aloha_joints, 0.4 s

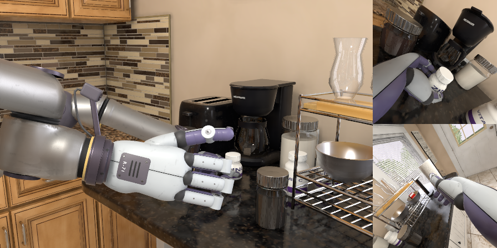R joints -35 2 119 78 -56 2, 496 -174 226, 88 35 -32, 37 -93 0, 0, tips 71 105 88, 26 84 124, 5 87 130, -15 81 125. L joints -11 51 69 70 -44 5, 786 216 44, 91 -21 -37, -21 -98 4, 46, tips 13 -19 137, 25 -82 137, 6 -82 138, -11 -28 71. Camera 253 -624 413, 41 88 -23, 91 -42 0
[-0.195, 0.888, 1.207, 1.227, -0.772, 0.083, 0.44, 0.013, -0.019, 0.137, 0.025, -0.082, 0.137, 0.006, -0.082, 0.138, -0.011, -0.028, 0.071, -0.607, 0.040, 2.085, 1.363, -0.985, 0.028, 0.00, 0.071, 0.105, 0.088, 0.026, 0.084, 0.124, 0.005, 0.087, 0.130, -0.015, 0.081, 0.125]

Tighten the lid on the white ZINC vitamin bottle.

[-0.168, 0.965, 1.084, 1.269, -0.790, 0.037, 0.30, 0.017, -0.049, 0.130, 0.025, -0.074, 0.136, 0.005, -0.063, 0.132, -0.011, -0.027, 0.071, -0.606, 0.039, 2.085, 1.363, -0.983, 0.029, 0.00, 0.071, 0.105, 0.088, 0.026, 0.084, 0.124, 0.005, 0.087, 0.131, -0.015, 0.080, 0.124]
